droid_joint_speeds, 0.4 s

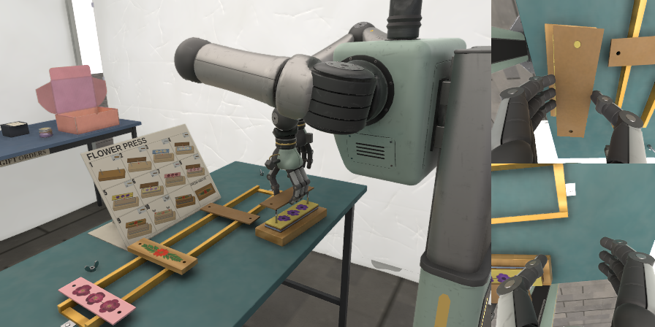R joints 113 41 -125 121 -66 5 -111, 450 -222 117, 0 -3 -100, 10 -99 3, 83, tips 0 -52 145, 23 50 147, 0 49 147, -23 49 147. L joints 101 6 -107 118 -71 3 19, 356 -23 111, -2 0 -100, 100 -3 -2, 54, tips 0 37 145, 23 -35 146, 0 -35 146, -23 -34 146. Torso joints 757. Base. Camera -225 821 554, 62 -71 -32, -76 -65 -3

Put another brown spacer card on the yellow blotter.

[0.00, 0.00, 0.00, 0.00, 0.00, 0.00, 0.00, 0.33, 0.000, 0.000, 0.000, 0.000, 0.000, 0.000, 0.000, 0.000, 0.000, 0.000, 0.000, 0.000, -0.04, -0.06, -0.01, 0.03, 0.00, -0.05, 0.08, 0.69, 0.000, 0.000, 0.000, 0.000, 0.000, 0.000, 0.000, 0.000, 0.000, 0.000, 0.000, 0.000, 0.000, 0.000, 0.000, 0.000]
